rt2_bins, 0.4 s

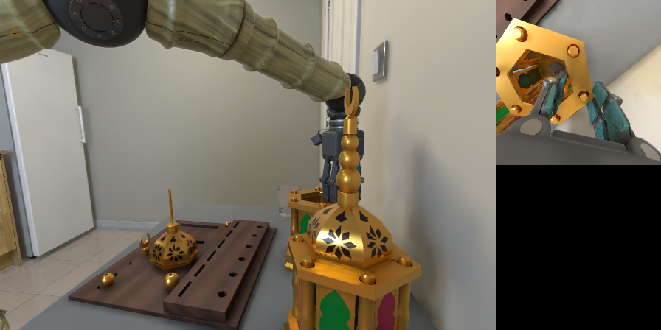R 1012 -157 163, 0 0 -100, 100 6 0, 46. Base. Camera 637 -674 334, 27 95 -16, 96 -28 -3

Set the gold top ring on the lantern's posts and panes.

0 127 128 128 128 128 128 116 128 128 128
